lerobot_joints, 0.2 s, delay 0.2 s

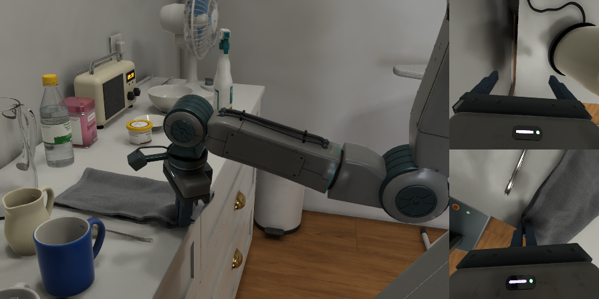R joints 3 6 101 -1 -98 -39, 492 -307 817, 11 -13 -99, 62 -77 17, 6. L joints 42 22 62 17 -105 -10, 685 465 958, 0 0 -100, 0 -100 0, 110. Torso joints 862. Camera 274 368 1266, 19 -90 -40, -98 -22 3
{"right_j1.pos": 3.3, "right_j2.pos": 6.3, "right_j3.pos": 100.8, "right_j4.pos": -1.3, "right_j5.pos": -97.8, "right_j6.pos": -39.0, "right_grip.pos": 5, "left_j1.pos": 41.5, "left_j2.pos": 22.1, "left_j3.pos": 62.4, "left_j4.pos": 17.0, "left_j5.pos": -105.4, "left_j6.pos": -10.4, "left_grip.pos": 100, "t1.pos": 862.0}

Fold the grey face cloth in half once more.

{"right_j1.pos": 9.5, "right_j2.pos": 12.9, "right_j3.pos": 99.2, "right_j4.pos": 11.0, "right_j5.pos": -106.5, "right_j6.pos": -37.8, "right_grip.pos": 4, "left_j1.pos": 41.5, "left_j2.pos": 22.1, "left_j3.pos": 62.4, "left_j4.pos": 16.9, "left_j5.pos": -105.5, "left_j6.pos": -10.4, "left_grip.pos": 100, "t1.pos": 862.0}
